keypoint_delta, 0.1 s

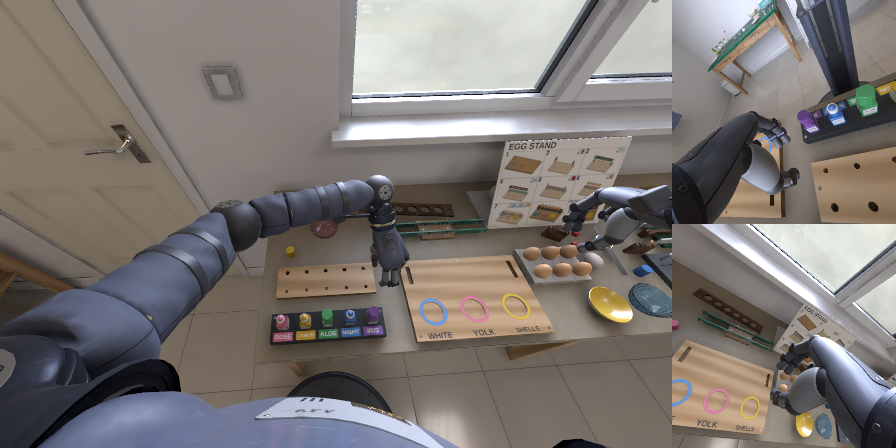R 436 363 251, 0 100 0, 16 0 99, 29, tips 15 25 124, 23 69 125, 6 69 125, -10 40 66, -22 39 59. L 116 594 293, -1 100 -1, -35 1 94, 40, tips 15 -20 124, 23 -74 125, 6 -74 125, -10 -40 65, -22 -40 58. Base. Head 9 53. Camera 1504, 0 79 61, 100 0 0

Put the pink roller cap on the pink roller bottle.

R500500500501500504499500496t500500500i500500500m500500500r500500500l500500500 L504501522483500489519500511t500500500i500500500m499500500r500500500l501500501 B500500500
